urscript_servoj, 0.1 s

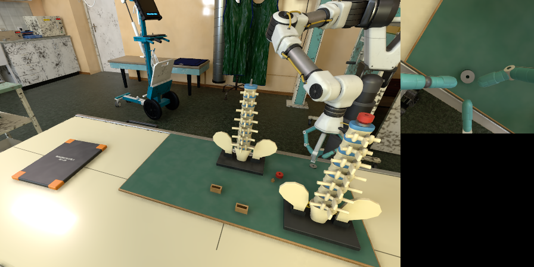R joints 83 51 -108 84 -93 65 -63, 540 -273 765, 0 0 -100, 13 -99 0, 34, tips 0 -23 167, 20 11 167, -20 12 167. Torso joints 369. Base. Camera 1246 -485 1253, -80 -30 -52, -34 94 -1
servoj([1.4536, 0.8856, -1.8850, 1.4627, -1.6255, 1.1359, -1.0921])
rq_move(206)
set_thumb([0.000, -0.023, 0.167])
set_index([0.020, 0.011, 0.167])
set_middle([-0.020, 0.012, 0.167])
set_torso([0.369])
set_base([0.000, 0.000, 0.0000])

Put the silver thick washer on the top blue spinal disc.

servoj([1.4453, 0.8823, -1.8865, 1.4554, -1.6274, 1.1275, -1.0941])
set_index([0.021, 0.011, 0.167])
set_middle([-0.020, 0.012, 0.168])
